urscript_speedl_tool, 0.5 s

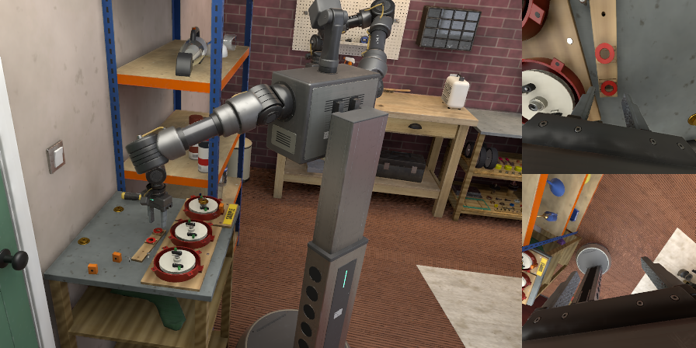R 282 497 1943, 0 100 0, 77 0 63, 110. L -323 891 1366, 0 100 0, -87 0 49, 48. Base. Camera 949, 3 44 90, 100 -7 0

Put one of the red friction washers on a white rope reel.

speedl(in_tool([0.000, 0.000, 0.000, 0.00, 0.00, 0.00]), a=5) # right
rq_move(0) # right
speedl(in_tool([0.001, -0.001, 0.043, 0.00, 0.00, 0.00]), a=5) # left
rq_move(144) # left
set_base([0.000, 0.000, 0.000])
